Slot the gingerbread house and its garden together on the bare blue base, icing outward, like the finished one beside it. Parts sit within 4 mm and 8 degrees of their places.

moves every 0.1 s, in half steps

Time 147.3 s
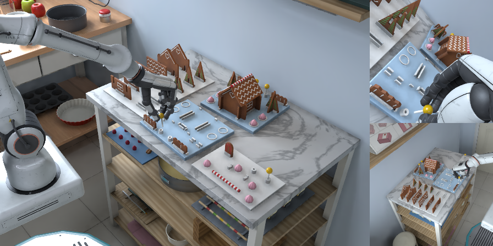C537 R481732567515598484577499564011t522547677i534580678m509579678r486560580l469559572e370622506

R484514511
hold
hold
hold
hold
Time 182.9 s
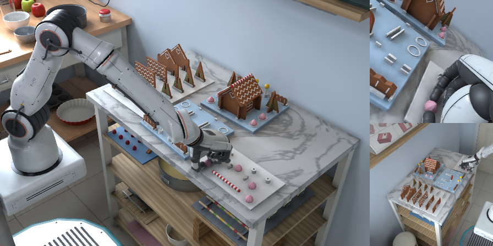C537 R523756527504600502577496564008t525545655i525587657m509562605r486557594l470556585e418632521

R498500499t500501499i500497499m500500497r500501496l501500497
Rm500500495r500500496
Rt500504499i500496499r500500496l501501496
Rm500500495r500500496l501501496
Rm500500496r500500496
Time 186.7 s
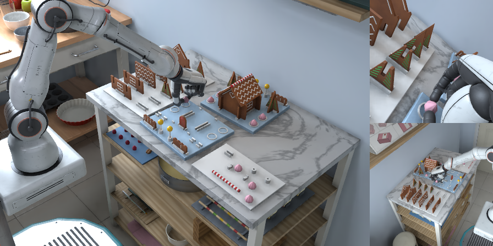C537 R505750613503600503568496573008t525545654i525586657m509563592r485560582l469558574e408628547

hold
hold
hold
R499500498
R499504498
R499508498
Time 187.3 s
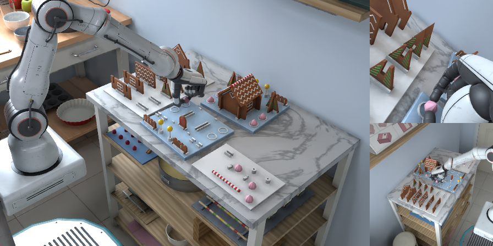C537 R505751613503600503568496573008t525545654i525586657m509563592r485560582l469558574e408628547

R499510498
R499510498
R498508499
R498504499
hold
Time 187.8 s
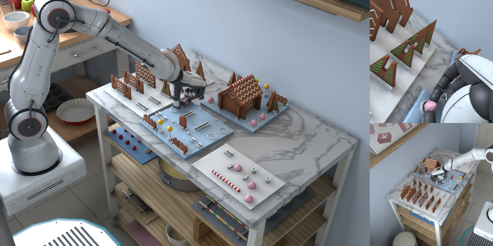C537 R505754613503600503568496573008t525545654i525586657m509563592r485560582l469558574e409629547

hold
Rt501503499
Rt500501500i500499500
Rt500499500i500501500
Rt500498500
Rt500498500i500502500
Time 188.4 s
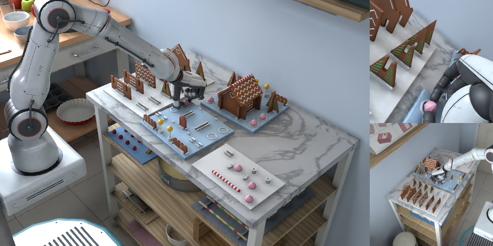C537 R505753613503600503568496573010t525544655i525587657m509563592r485560582l469558574e409629547

Rt500497500i500503500
Rt499495500i499506500m500500502r500499502l500499502
Rt499497500m500499507r500500504l500500504
Rt500498500m500500509r500499505l500500505
Rm500500509r500500505l500500504
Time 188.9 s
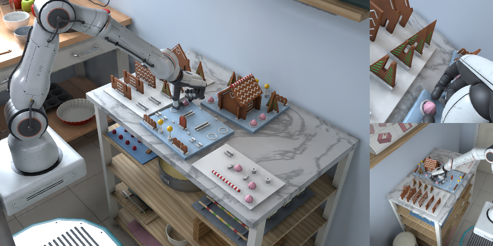C537 R505753613503600503568496573017t524539654i524593657m509562598r486559586l469558578e409629547

Rm500500507r500500505
Rr500500503l500500502
Rr500500503l501500502
R499484498m500500501r500500502
R499468498r500499502l501499502
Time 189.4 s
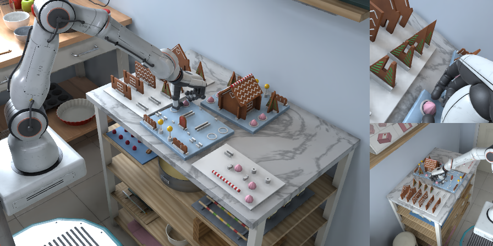C537 R505752613503600503569496573018t524539654i524594657m509562605r486559591l469558582e409629547

R501454496m500500501r500499502
R504450487500498500500
R517456457500494500500r500499501l501499501
R532468428500490500500
R541484412500488500500
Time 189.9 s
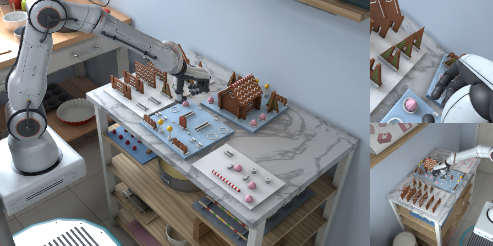C537 R509741605504600503565495576018t524539654i524594657m509562605r486557593l470556584e405627542

R542496406499490502500l500499501
R543504404499490502500
R542504406500488500500
R542506406500488500500
R542504406500488500500
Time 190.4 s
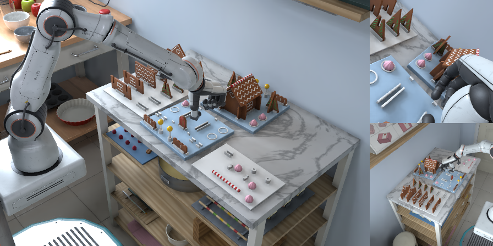C537 R521742579503600504556495583018t524539654i524594657m509562605r486557594l469555585e415630536

R542504408499490502500
R542504406499490502500
R542504408500490500500
R542504406498490499500
R540504408498488499500
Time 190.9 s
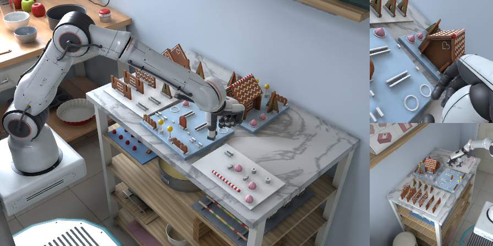C537 R534743554502600504547495588018t524539654i524594657m509562605r486557594l469555585e428637527

R542504408500488500500
R542504408500490500500
R539506411498490499500
R537508417498490499500
R531510430500492500500
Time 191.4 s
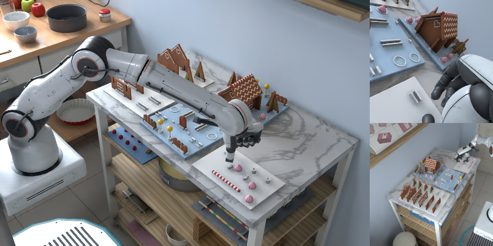C537 R546745529502600504537495593018t524539654i524594657m509562605r486557594l469555585e441651516

R520514454500494500500
R509514476
R503508490
hold
hold
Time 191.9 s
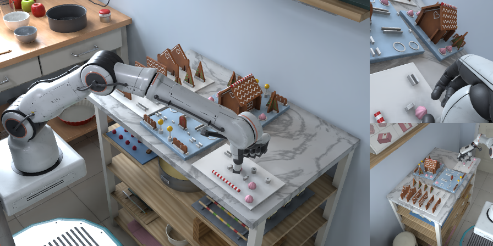C537 R549748522502600505534495594018t524539654i524594657m509562605r486557594l469555585e446657512

hold
R498498501
hold
R497498503
hold
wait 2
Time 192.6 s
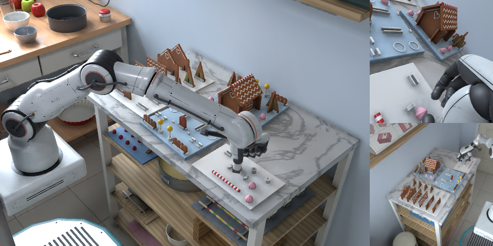C537 R549748522502600504535495594018t524539654i524594657m509562605r486557594l469555585e446657512

R496510501
R494524500498500499500
R494532500
R496530501
R498522501
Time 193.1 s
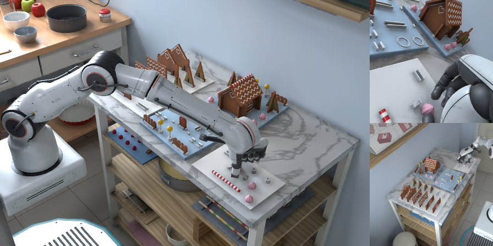C537 R549754522502600504535496594018t524539654i524594657m509562605r486557594l469555585e446658512

R498512501
R498504499
hold
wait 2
Rt500505500i501495500
hold
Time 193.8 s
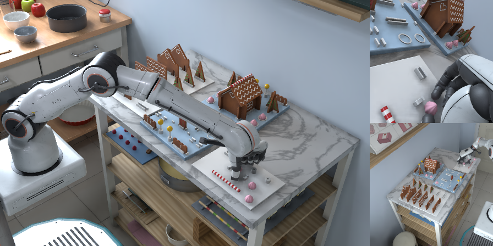C537 R549756522502600504535496594017t524540654i524593657m509562605r486557594l469555585e447659512

Ri501495500
R498500501t500502500i500495500
Ri500495500
Rt500502500i500495500
Rt500499499i500499499
Rt500502498i500498498m500500496r500501496l501501497
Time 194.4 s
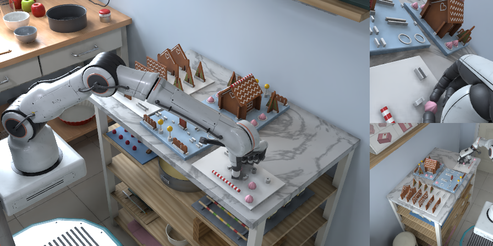C537 R549756522502600504535496594009t524544655i525586657m509562605r486557594l469555585e447659512

Rm500499495r500500496l501501496
Rt500504499i500496499r500500496
Rm500500495r500500496l501501496
Rm500500495r500500496
Rr500501496l501501497
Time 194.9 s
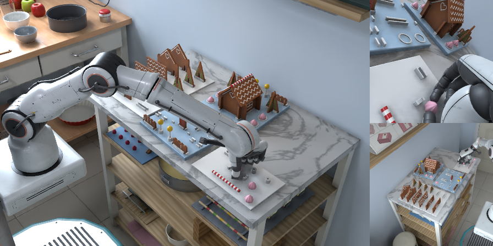C537 R549757522502600504535496594008t524544654i525586656m509561598r486557587l470557579e447659512

R498492499m500500496r500501496l500501497
R498484499
R494468505m500501497r500501497l500501497
R488450513t500502500i500498500m500501499r499502499l500500499
R475442534500498500500m500501501r499501501l500500501
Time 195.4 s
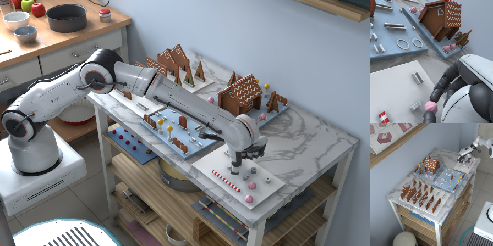C537 R548750523502600504535496594009t524544654i525586657m509562593r486559583l469558575e445656513

R460446559500496500500m500500503l501499502
R447460580500496500500r500500502l501499502
R442474589500496500500
R442484589t501504499i501496498
R442490589501496502500
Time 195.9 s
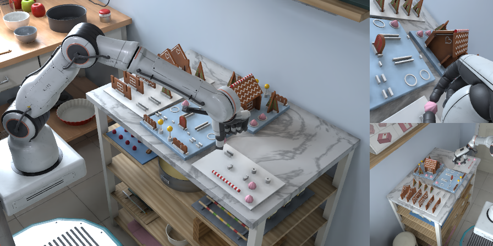C537 R534741544503600503532496595009t524544654i525586657m509562596r486559585l470557577e432641523

R439492592502494501500m500501499r500500499l500501499
R439494592502494501500t500504499i500495498m500501498r500501498l500501498
R440492591m500501497r500501497
R440492591502496501500
R440492591500496500500m500500498l501500499
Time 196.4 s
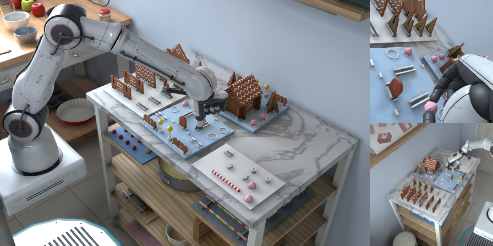C537 R518740569502600504528496596009t524544655i525585657m509563593r486560583l469558575e419632532

R440494589500496500500
R441496587502496501500
R443496585502496501500
R447502580502496501500
R451510575502496501500
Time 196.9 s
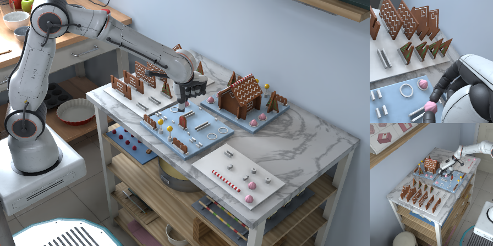C537 R502739593502600503524496597009t524544655i525585657m509563592r486560582l470558574e408627538

R458524565502496501500
R466536550
R479542529
R490538512
R499526502
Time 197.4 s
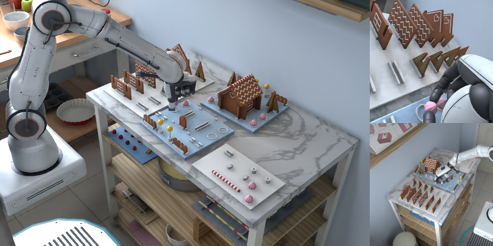C537 R494749605502600503523496597009t524544655i525585657m509563592r486560582l470558574e409628542

Ri501497499
Rt500503499m500500501r500500501l500500501
Rm500500503r500499502l500500502
Ri500497499l501499502
Rt501503499m500499503r500499502l501499502
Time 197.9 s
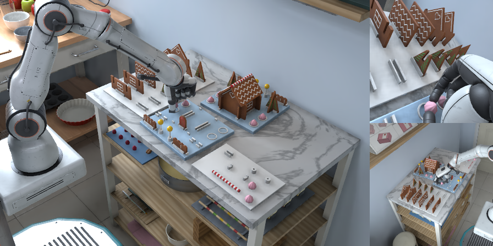C537 R494750605502600504523496597009t524544655i526585657m509563594r486559584l469558576e410628542

hold
R499500498
hold
R499498498
hold
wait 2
